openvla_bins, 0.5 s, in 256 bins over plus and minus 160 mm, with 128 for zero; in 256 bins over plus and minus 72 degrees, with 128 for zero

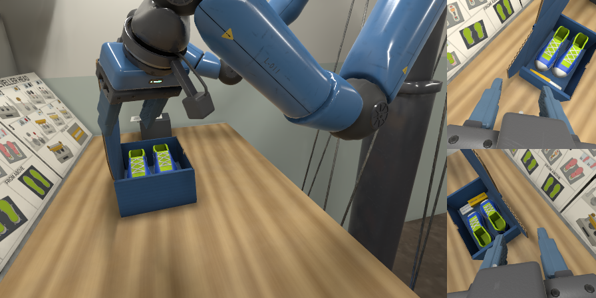R -287 -189 732, -11 91 -39, -99 -5 16, 45. L -143 -42 394, -47 54 70, 72 -22 66, 54. Base. Camera 322, -3 -93 -35

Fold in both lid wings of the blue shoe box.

128 128 128 128 128 128 122 115 114 119 131 125 129 147 128 128 128
